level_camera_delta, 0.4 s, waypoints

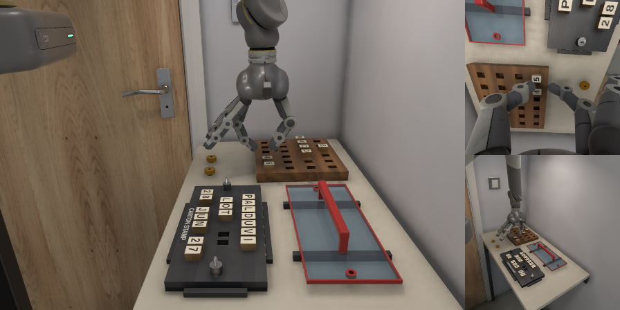R 59 261 750, 0 100 0, -100 0 3, 25, tips 0 -26 175, 30 121 161, 0 22 176, -30 122 159. Camera 354, -1 36 93, 100 4 0

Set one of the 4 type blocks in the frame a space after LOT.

R516520540501499499499t500499500i500504496m500503502r500503498
